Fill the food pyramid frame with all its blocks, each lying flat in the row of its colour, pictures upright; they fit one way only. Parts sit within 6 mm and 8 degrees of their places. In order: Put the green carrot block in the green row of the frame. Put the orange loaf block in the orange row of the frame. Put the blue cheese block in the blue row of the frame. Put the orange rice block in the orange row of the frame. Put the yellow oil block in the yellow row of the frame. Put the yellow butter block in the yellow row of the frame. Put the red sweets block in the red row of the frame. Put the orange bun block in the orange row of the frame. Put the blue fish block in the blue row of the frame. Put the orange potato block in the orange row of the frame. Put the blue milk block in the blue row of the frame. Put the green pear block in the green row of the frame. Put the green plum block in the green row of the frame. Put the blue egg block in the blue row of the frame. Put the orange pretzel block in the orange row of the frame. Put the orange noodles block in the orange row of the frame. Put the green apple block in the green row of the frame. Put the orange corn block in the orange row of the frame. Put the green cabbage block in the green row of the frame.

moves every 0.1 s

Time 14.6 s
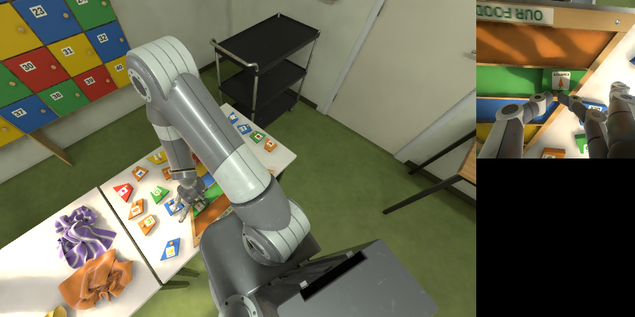C558 R450724331498600498429497430007t500483675i530607671m500513678r470607671e466557329

hold
R500500500
hold
hold
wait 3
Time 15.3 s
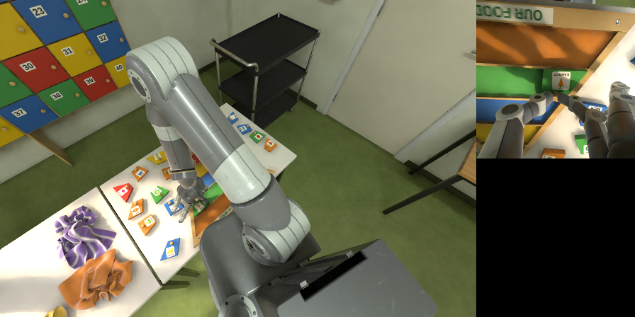C558 R450724331498600498429497430007t500483675i530607671m500513678r470607671e465557329

hold
R501497500
R501494500
R500494501
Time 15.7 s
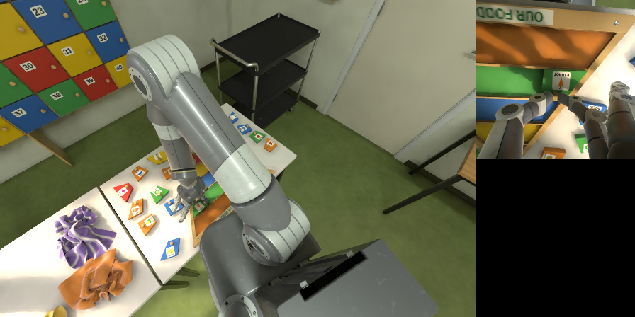C558 R450723331498600498429497430007t500483675i530607671m500513678r470607671e467556329

R499495500
hold
hold
hold
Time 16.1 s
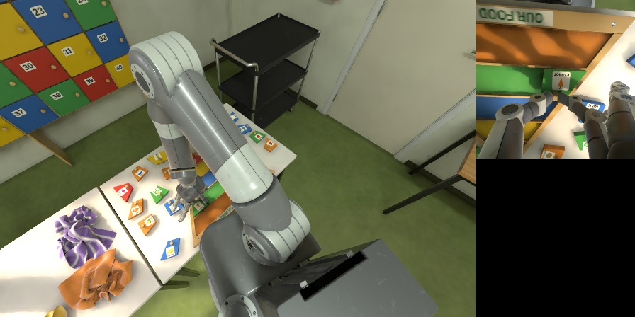C558 R450721331498600498429497430007t500483675i530607671m500513678r470607671e468555329

R500499501
R501498502501501500500
R501499502501502500500
R500502500
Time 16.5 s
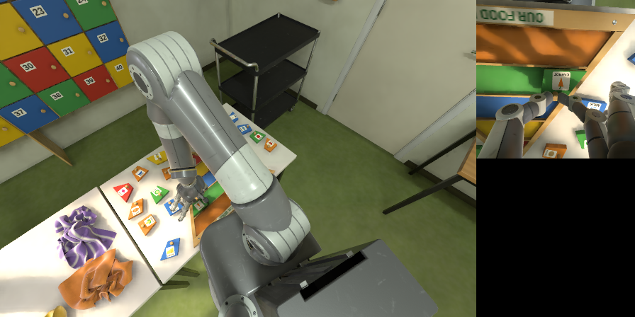C558 R450721332498600499427498431007t500483675i530607671m500513678r470607671e467554328

R500504500
R500505500
R500505500
R500505499
